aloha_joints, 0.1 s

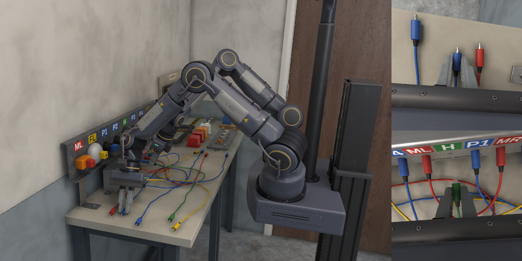R joints -18 55 10 88 -64 40 71, 573 -1 58, 40 -1 -92, -2 -100 0, 13. L joints -14 56 -27 82 -30 49 113, 545 307 16, -3 41 -91, 100 6 0, 13. Torso joints 516. Base. Camera 81 1189 571, 24 -93 -28, -96 -26 3
[-0.242, 0.982, -0.464, 1.440, -0.528, 0.852, 1.975, 0.11, -0.322, 0.961, 0.168, 1.540, -1.109, 0.692, 1.245, 0.11, 0.516, 0.000, 0.000, 0.000]

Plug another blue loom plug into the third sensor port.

[-0.243, 0.981, -0.464, 1.440, -0.528, 0.852, 1.975, 0.00, -0.308, 1.011, 0.173, 1.465, -1.103, 0.692, 1.201, 0.00, 0.516, 0.000, 0.000, 0.000]
